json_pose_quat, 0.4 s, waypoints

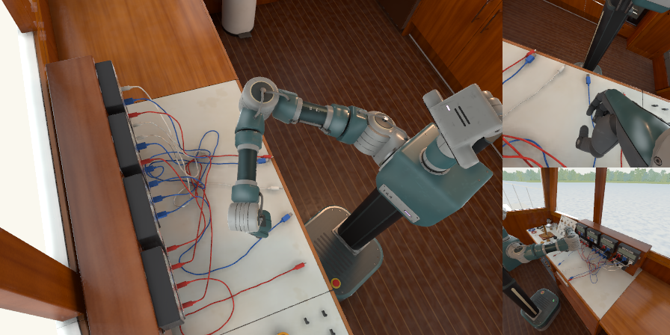R 456 -235 935, 20 -36 -91, -81 46 -36, 11, tips 18 28 106, 17 65 107, 7 43 74, -10 40 66, -21 39 59. Base. Camera 740 -7 1985, -35 -30 -89, -77 64 8
{"arm": {"position": [0.456, -0.235, 0.935], "rotation": [0.002, -0.475, 0.854, -0.212], "gripper": 0.011, "thumb": [0.018, 0.028, 0.106], "index": [0.017, 0.065, 0.107], "middle": [0.007, 0.043, 0.074], "ring": [-0.010, 0.040, 0.066], "little": [-0.021, 0.039, 0.059]}, "base": [0.000, 0.000, 0.000]}

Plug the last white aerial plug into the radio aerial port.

{"arm": {"position": [0.390, -0.269, 0.924], "rotation": [-0.082, -0.139, 0.982, -0.100], "little": [-0.021, 0.040, 0.059]}}
